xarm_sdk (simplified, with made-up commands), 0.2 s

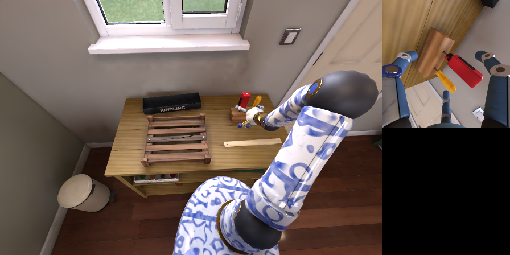R 613 -60 165, 74 15 -65, 64 13 76, 123, tips 0 -70 147, 60 35 147, -60 35 147. Base. Camera 11 163 810, 57 10 -82, 17 -99 0
arm.set_servo_cartesian([613.0, -59.6, 164.7, 130.6, -0.2, 101.4])
arm.set_gripper_position(737)
arm.move_thumb(0.0, -69.6, 146.9)
arm.move_index(60.4, 34.8, 147.1)
arm.move_middle(-60.0, 34.8, 147.0)
base.move(0.0, 0.0, 0.0)

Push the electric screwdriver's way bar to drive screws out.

arm.set_servo_cartesian([623.5, -58.9, 157.9, 132.0, -0.3, 101.3])
arm.set_gripper_position(644)
arm.move_thumb(0.0, -64.1, 146.9)
arm.move_index(51.4, 29.9, 147.1)
arm.move_middle(-51.1, 29.3, 147.0)
base.move(-0.2, 0.1, 0.0)
